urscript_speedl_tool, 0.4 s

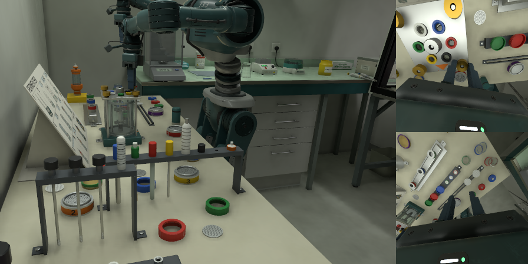R -358 120 1716, 0 100 0, 23 0 97, 34. L -237 251 1266, -1 100 0, 3 0 100, 25. Base. Camera 449, 2 32 95, 100 -5 0

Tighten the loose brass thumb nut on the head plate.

speedl(in_tool([0.000, 0.000, 0.000, 0.00, 0.00, 0.00]), a=5) # right
rq_move(176) # right
speedl(in_tool([0.001, -0.001, 0.000, 0.00, -0.01, 0.34]), a=5) # left
rq_move(255) # left
set_base([0.000, 0.000, 0.000])
